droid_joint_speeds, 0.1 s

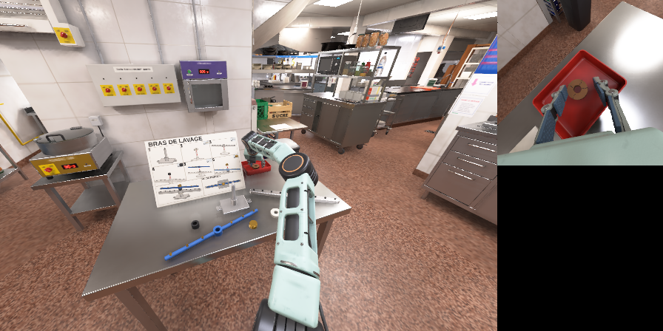R joints 52 68 63 55 -84 57 -129, 724 -419 28, 40 -42 -81, -71 -70 1, 62. Torso joints 241. Base. Camera -4 88 551, 73 -45 -51, -52 -85 0

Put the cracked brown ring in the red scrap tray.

[0.00, -0.18, 0.06, -0.06, 0.17, 0.15, -0.14, 0.55, 0.000, 0.000, 0.000, 0.00]
